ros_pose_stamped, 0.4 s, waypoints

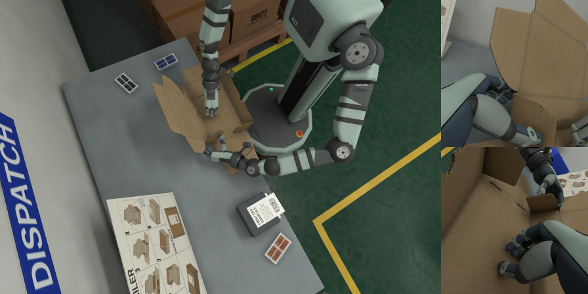R 479 30 15, 0 0 -100, 44 90 0, 17, tips 12 24 104, 17 54 105, 3 55 105, -10 55 102. L 557 162 55, -4 -96 -27, -100 5 -1, 66, tips 13 1 105, 17 -78 106, 3 -79 105, -11 -80 103. Base. Camera 691 458 977, -16 -26 -95, -89 45 3
right_pose: {position: {x: 0.4795, y: 0.0299, z: 0.0147}, orientation: {x: 0.224, y: 0.975, z: -0.001, w: 0.001}}
right_gripper: {position: 0.0175}
right_thumb: {thumb_x: 0.0125, thumb_y: 0.0241, thumb_z: 0.1040}
right_index: {index_x: 0.0172, index_y: 0.0538, index_z: 0.1049}
right_middle: {middle_x: 0.0035, middle_y: 0.0545, middle_z: 0.1050}
right_ring: {ring_x: -0.0102, ring_y: 0.0550, ring_z: 0.1022}
left_pose: {position: {x: 0.5573, y: 0.1619, z: 0.0547}, orientation: {x: 0.548, y: -0.579, z: 0.420, w: 0.435}}
left_gripper: {position: 0.0664}
left_thumb: {thumb_x: 0.0126, thumb_y: 0.0006, thumb_z: 0.1052}
left_index: {index_x: 0.0174, index_y: -0.0783, index_z: 0.1058}
left_middle: {middle_x: 0.0033, middle_y: -0.0786, middle_z: 0.1053}
left_ring: {ring_x: -0.0108, ring_y: -0.0797, ring_z: 0.1026}
base: {forward: 0.0000, left: 0.0000, turn_left: 0.000}

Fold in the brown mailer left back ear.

right_pose: {position: {x: 0.4786, y: 0.0272, z: 0.0030}, orientation: {x: 0.225, y: 0.974, z: -0.005, w: 0.000}}
right_gripper: {position: 0.0260}
right_thumb: {thumb_x: 0.0115, thumb_y: 0.0192, thumb_z: 0.1047}
right_index: {index_x: 0.0182, index_y: 0.0618, index_z: 0.1069}
right_middle: {middle_x: 0.0038, middle_y: 0.0543, middle_z: 0.1053}
left_pose: {position: {x: 0.5501, y: 0.1520, z: 0.0527}, orientation: {x: 0.547, y: -0.578, z: 0.421, w: 0.435}}
left_gripper: {position: 0.0024}
left_thumb: {thumb_x: 0.0159, thumb_y: -0.0454, thumb_z: 0.0957}
left_index: {index_x: 0.0169, index_y: -0.0521, index_z: 0.1034}
left_middle: {middle_x: 0.0033, middle_y: -0.0640, middle_z: 0.1041}
left_ring: {ring_x: -0.0108, ring_y: -0.0724, ring_z: 0.1026}
base: {forward: -0.0001, left: 0.0003, turn_left: 0.000}
